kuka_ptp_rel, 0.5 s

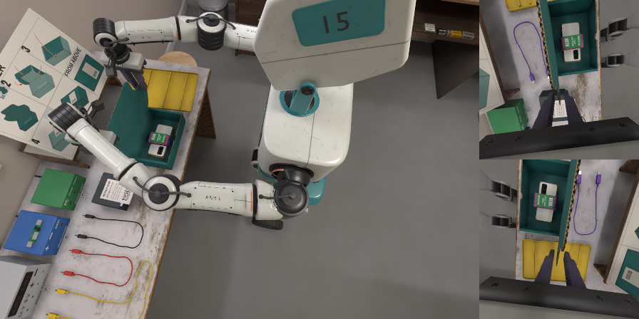R joints 96 -1 -88 23 -91 97 -67, 637 -118 985, 0 -4 -100, 100 3 0, 24. L joints 91 12 -73 41 -104 103 -60, 625 176 986, 0 3 -100, -100 -4 0, 24. Torso joints 348. Base. Camera 155 373 1792, 5 -32 -94, -98 -20 2

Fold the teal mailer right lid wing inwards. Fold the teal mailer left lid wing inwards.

R: PTP_REL {A1 -0.05, A2 0.01, A3 -0.05, A4 0.07, A5 -0.03, A6 -0.02, A7 -0.44}
R: GRIP(0.1)
L: PTP_REL {A1 -0.04, A2 -0.09, A3 -0.07, A4 -0.13, A5 -0.05, A6 -0.04, A7 -0.06}
L: GRIP(0.0)
